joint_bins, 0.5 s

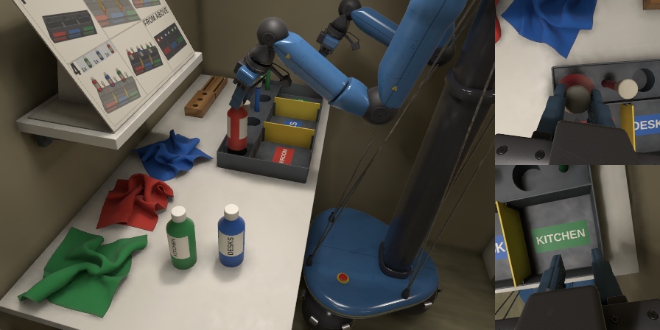R joints 15 -28 139 6 -90 -14, 332 -261 167, 37 0 -93, -1 -100 0, 36. L joints 0 4 120 6 -101 -12, 512 193 215, 39 -10 -92, -25 -97 -1, 30. Torso joints 767. Base. Camera 275 1080 704, 18 -77 -62, -97 -25 3

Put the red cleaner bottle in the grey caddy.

128 128 128 128 128 128 97 127 125 122 127 138 128 1 128 128 128 128
